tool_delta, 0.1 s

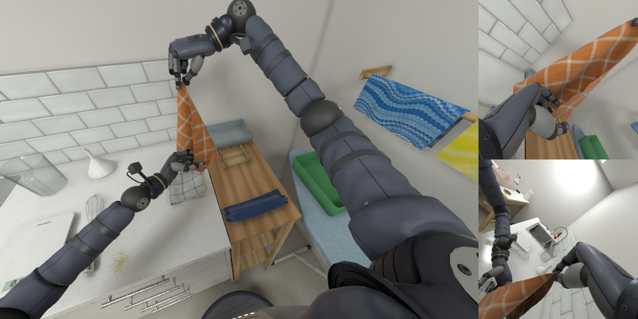R -162 186 465, -45 89 0, -81 -41 -42, 0, tips 11 41 125, 17 50 125, 6 45 63, -10 43 56, -22 41 51. L -140 417 413, 94 9 33, 33 0 -94, 21, tips 15 -22 125, 16 -72 126, 6 -43 75, -10 -40 66, -22 -39 60. Base. Head -20 46. Camera 1493, 0 72 70, 100 0 0

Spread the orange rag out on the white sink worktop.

R500500500t506525489i505477489m500500500r500500500l500500500 L500499499500500500494t500494500i500505500m500500500r500500500l500500499
